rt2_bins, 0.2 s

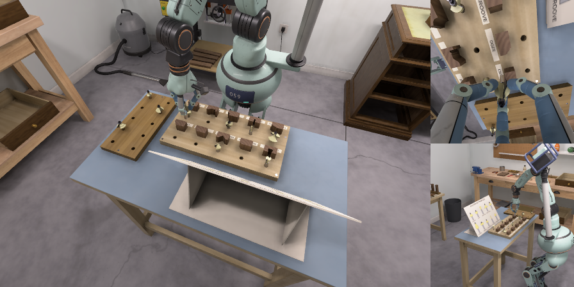R 368 -111 99, 1 -1 -100, 72 -69 1, 17, tips 0 -16 146, 15 9 146, -13 8 146. Base. Camera 845 191 612, -57 -23 -79, -36 93 -1

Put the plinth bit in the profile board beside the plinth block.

0 107 156 117 129 126 128 251 128 128 128 128 128 128 128 128 128 128 128 128
